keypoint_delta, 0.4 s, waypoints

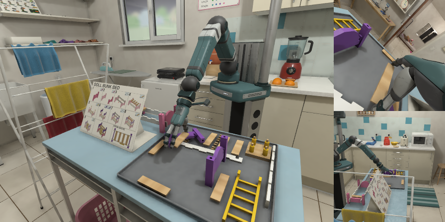R 34 375 619, -5 100 -2, -55 -4 -83, 96, tips 14 -19 119, 21 112 121, 4 127 116. Base. Camera 462, -2 37 93, 100 4 0

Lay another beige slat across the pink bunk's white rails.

R501470590475501508478495506t500508503i499492503m500500500 B500500500
